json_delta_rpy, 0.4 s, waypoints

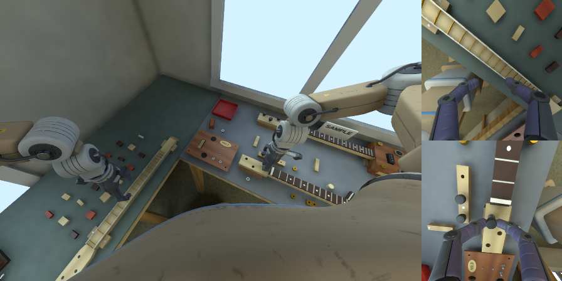R 263 -311 71, 1 0 -100, -80 60 -1, 14, tips 0 -16 145, 0 14 146. L 295 250 102, 0 0 -100, 100 0 0, 47, tips 0 32 146, 0 -32 146. Base. Head -14 57. Camera 83 -17 646, 52 -13 -84, -25 -97 0

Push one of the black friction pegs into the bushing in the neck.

{"right": {"position": {"x": 0.1, "y": -0.5, "z": 1.5}, "grip": 0.15, "thumb": {"thumb_x": 0.0, "thumb_y": -2.6, "thumb_z": 0.2}, "index": {"index_x": 0.0, "index_y": 1.9, "index_z": 0.3}}, "left": {"position": {"x": 0.1, "y": -0.1, "z": 0.1}, "grip": 0.38, "thumb": {"thumb_x": 0.0, "thumb_y": 0.4, "thumb_z": -0.3}, "index": {"index_x": 0.0, "index_y": -0.7, "index_z": -0.1}}, "base": {"forward": 0.0, "left": 0.1, "turn_left": 0.0}, "head": {"pan": 0.1, "tilt": 0.0}}
